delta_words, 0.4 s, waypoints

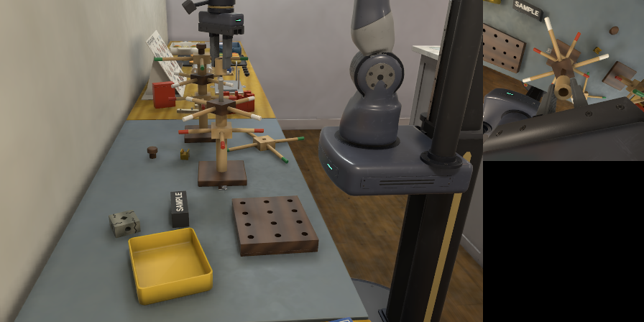R -49 208 1077, -1 100 1, -75 -1 66, 28. Base. Camera 1323, 0 40 91, 100 -1 0

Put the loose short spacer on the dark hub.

R down 28 close 28 B500500500
